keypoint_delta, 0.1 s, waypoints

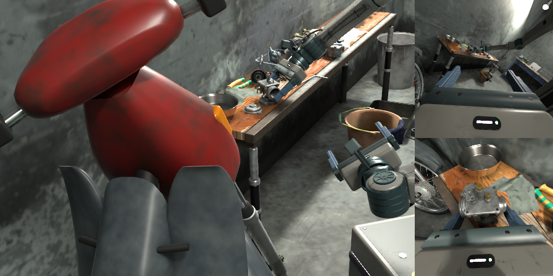R 171 733 1807, -72 61 -32, -40 1 92, 87. L 288 580 1124, -5 -1 100, 85 -52 4, 108. Camera 1264, -2 44 90, 100 5 0

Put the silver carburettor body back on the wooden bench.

R500500500507501484494501515 L501501500498497499499499499
